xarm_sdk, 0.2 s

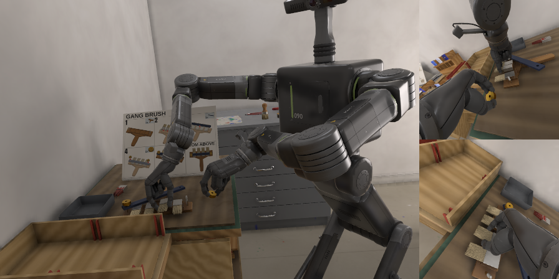R 527 -188 48, -2 26 -97, 87 -48 -14, 13, tips 15 28 124, 15 66 125, 7 45 62, -10 42 56, -22 42 51. L 393 -104 78, 28 -25 -93, -94 12 -31, 17, tips 15 -30 124, 24 -60 125, 7 -64 126, -10 -43 56, -22 -42 51. Base. Camera 822 660 473, -48 -84 -25, -85 52 -10
right.set_servo_cartesian([527.4, -187.8, 48.0, -171.6, -12.7, 59.4])
right.set_gripper_position(114)
right.move_thumb(15.0, 27.9, 124.3)
right.move_index(15.0, 66.1, 125.0)
right.move_middle(6.7, 45.4, 62.4)
right.move_ring(-10.0, 42.0, 56.2)
right.move_little(-21.7, 41.8, 50.8)
left.set_servo_cartesian([392.6, -103.9, 78.2, -161.2, -11.5, -101.1])
left.set_gripper_position(150)
left.move_thumb(14.8, -30.0, 124.3)
left.move_index(23.7, -60.2, 125.0)
left.move_middle(7.1, -63.8, 125.7)
left.move_ring(-10.3, -42.9, 55.8)
left.move_little(-21.9, -41.7, 50.6)
base.move(0.0, 0.0, 0.0)

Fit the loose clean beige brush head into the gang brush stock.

right.set_servo_cartesian([528.8, -190.5, 44.1, -171.7, -12.7, 59.4])
right.set_gripper_position(0)
right.move_thumb(16.0, 40.7, 120.6)
right.move_index(16.9, 54.0, 121.6)
right.move_middle(6.7, 45.1, 62.7)
right.move_ring(-10.1, 42.2, 56.1)
right.move_little(-21.3, 41.9, 50.7)
left.set_servo_cartesian([392.4, -103.7, 78.3, -161.2, -11.5, -101.1])
left.set_gripper_position(15)
left.move_thumb(16.2, -47.2, 119.2)
left.move_index(23.3, -54.6, 123.2)
left.move_middle(6.0, -53.3, 121.6)
left.move_ring(-10.5, -43.2, 55.7)
left.move_little(-21.5, -41.6, 50.5)
